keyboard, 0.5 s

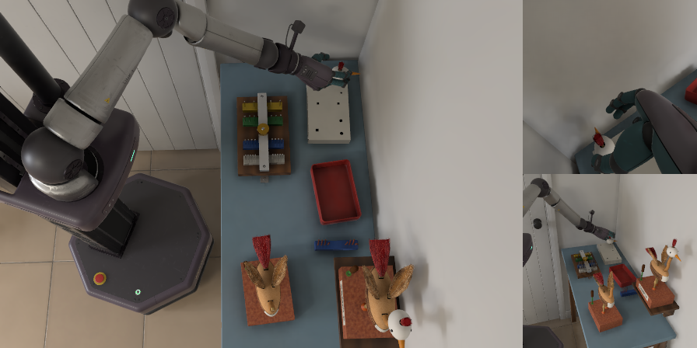R 205 1247 726, 57 63 53, 68 -1 -73, 65, tips 15 8 125, 24 89 125, 6 87 125, -10 41 65, -21 39 59. Base. Camera 2178, 0 95 31, 100 0 0

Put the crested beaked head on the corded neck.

> d7 f34 w9 i1 e9 l1 x6 thumb 0 -1 0 index 0 -3 0 middle 0 -2 1 little -1 0 1
